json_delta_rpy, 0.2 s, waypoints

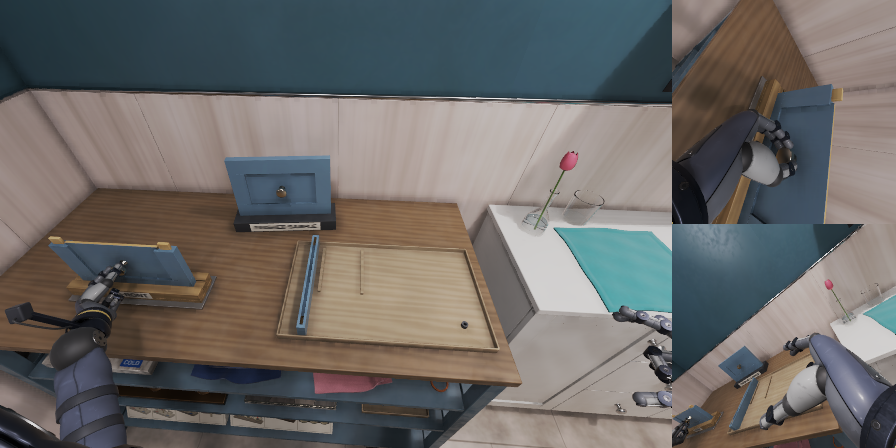R 409 -322 261, 14 97 -19, 99 -11 13, 96, tips 15 -12 123, 24 106 124, 6 106 125, -10 40 65, -21 39 59. L 393 630 123, 98 21 3, 15 -78 61, 19, tips 16 -28 124, 24 -58 124, 6 -65 126, -10 -43 56, -22 -41 51. Base. Head 16 43. Camera 129 23 666, 70 20 -68, 28 -96 0

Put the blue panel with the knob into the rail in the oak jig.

{"right": {"position": {"x": 0.7, "y": -0.2, "z": -0.3}, "thumb": {"thumb_x": 0.2, "thumb_y": 0.4, "thumb_z": 0.0}, "index": {"index_x": 0.3, "index_y": 0.5, "index_z": -0.3}, "middle": {"middle_x": -0.1, "middle_y": 0.4, "middle_z": -0.2}, "ring": {"ring_x": 0.0, "ring_y": 0.4, "ring_z": 0.3}, "little": {"little_x": -0.3, "little_y": -0.4, "little_z": -0.3}}, "left": {"position": {"x": 1.4, "y": -1.5, "z": -2.1}, "rotation": {"roll": -0.2, "pitch": 0.1, "yaw": -0.1}, "grip": 0.21, "thumb": {"thumb_x": 0.1, "thumb_y": 2.2, "thumb_z": 0.0}, "index": {"index_x": 0.0, "index_y": -1.2, "index_z": 0.1}, "middle": {"middle_x": 0.0, "middle_y": -1.1, "middle_z": 0.1}, "ring": {"ring_x": -0.1, "ring_y": -0.3, "ring_z": -0.2}, "little": {"little_x": 0.4, "little_y": 0.0, "little_z": 0.0}}}
